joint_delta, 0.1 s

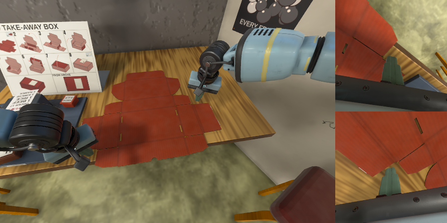R joints 136 21 -117 77 -80 63 -112, 643 -130 48, 17 5 -98, 25 96 9, 0. L joints 136 61 -117 136 -108 75 -67, 408 261 27, 17 5 -99, -57 82 -6, 0. Torso joints 288. Base. Head 0 50. Camera 227 0 453, 64 0 -77, 0 -100 0

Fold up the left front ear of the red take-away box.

R456474502422498485458500 L485500495498481492505500 B500500500
